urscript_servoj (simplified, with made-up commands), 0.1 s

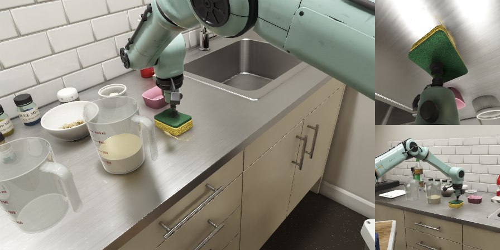R joints 40 64 -18 62 19 57 7, 677 -624 25, 0 0 -100, 91 41 0, 40. Camera 606 54 443, 5 -83 -55, -100 -1 -7
servoj([0.6901, 1.1221, -0.3113, 1.0790, 0.3403, 0.9884, 0.1294])
rq_move(0)

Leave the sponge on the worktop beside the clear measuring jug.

servoj([0.6907, 1.1238, -0.3101, 1.0772, 0.3398, 0.9879, 0.1268])
